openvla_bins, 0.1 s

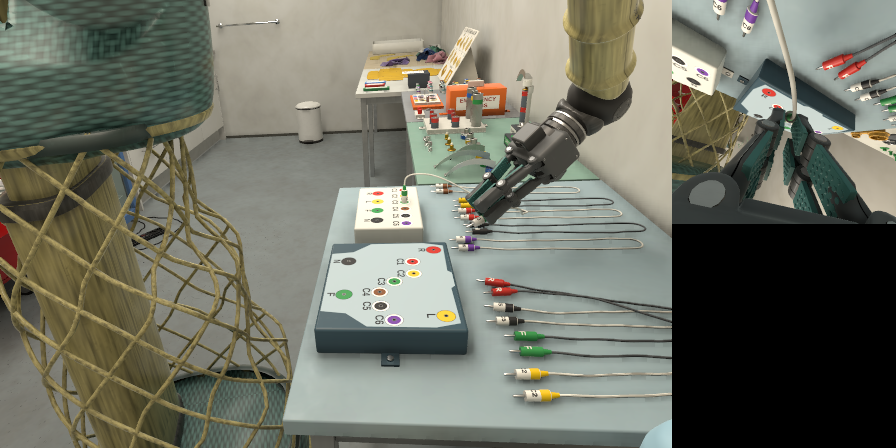R 237 -32 714, -71 70 10, 28 41 -87, 11. Base. Camera 424, -7 -90 -43

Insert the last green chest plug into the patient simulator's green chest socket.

124 119 121 132 131 114 0 128 128 128
